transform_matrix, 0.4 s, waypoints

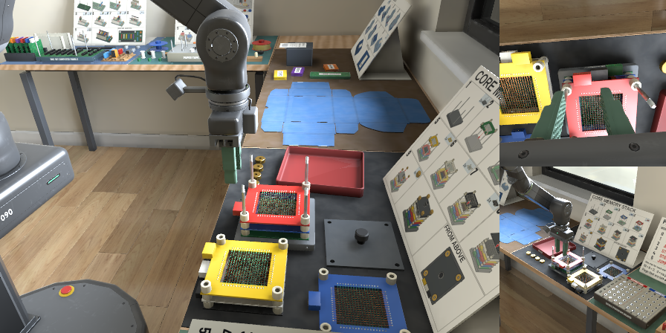R 581 54 884, 0 0 -100, -15 99 0, 38. Base. Camera 789 -516 1241, -26 83 -50, 96 27 -4
matrix: -0.989 -0.147 -0.004 0.581 -0.147 0.989 0.002 0.054 0.004 0.002 -1.000 0.884; gripper: 0.038
base: 0.000 0.000 0.000

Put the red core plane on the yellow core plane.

matrix: -0.989 -0.147 0.001 0.581 -0.147 0.989 0.002 0.053 -0.001 0.002 -1.000 0.808
